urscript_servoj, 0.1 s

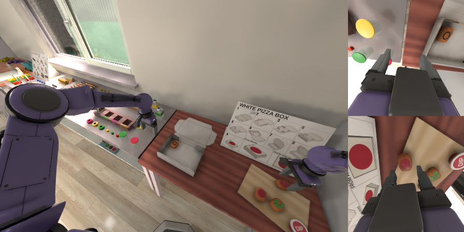R joints 154 41 -25 108 -26 -42 93, 390 -499 71, -1 1 -100, -100 6 1, 56. L joints 125 23 32 85 -28 -69 27, 570 210 132, 0 0 -100, -39 -92 0, 80. Torso joints 784. Base. Camera 132 9 666, 73 9 -68, 12 -99 0
servoj([2.6948, 0.7117, -0.4293, 1.8771, -0.4576, -0.7304, 1.6269]) # right
rq_move(102) # right
servoj([2.1888, 0.4093, 0.5548, 1.4768, -0.4843, -1.2031, 0.4710]) # left
rq_move(37) # left
set_torso([0.784])
set_base([0.000, 0.000, 0.0000])

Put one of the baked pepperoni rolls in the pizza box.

servoj([2.6953, 0.7187, -0.4424, 1.8614, -0.4585, -0.7380, 1.6308]) # right
rq_move(110) # right
set_base([0.000, 0.000, 0.0003])
